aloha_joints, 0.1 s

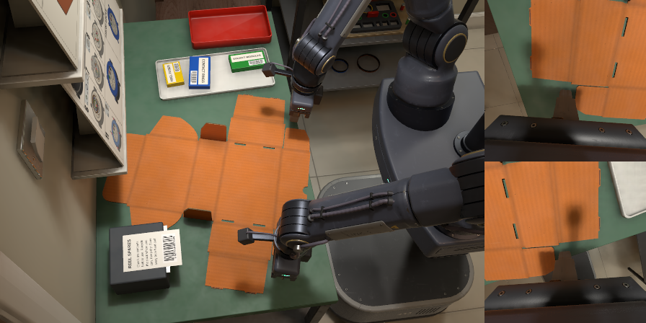R joints -24 28 -11 123 -29 33 53, 377 -137 24, 7 0 -100, -26 -97 -2, 0. L joints 0 33 -3 104 -25 42 0, 474 229 23, 6 -4 -100, -25 -97 2, 0. Torso joints 425. Base. Camera 620 555 1035, -8 -49 -87, -99 12 3
[0.001, 0.569, -0.051, 1.808, -0.432, 0.731, 0.009, 0.00, -0.417, 0.494, -0.192, 2.149, -0.503, 0.578, 0.927, 0.00, 0.425, 0.000, 0.000, 0.000]

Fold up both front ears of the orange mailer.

[-0.003, 0.573, -0.052, 1.814, -0.434, 0.724, 0.014, 0.00, -0.420, 0.508, -0.192, 2.146, -0.503, 0.569, 0.934, 0.00, 0.425, 0.000, 0.000, 0.001]
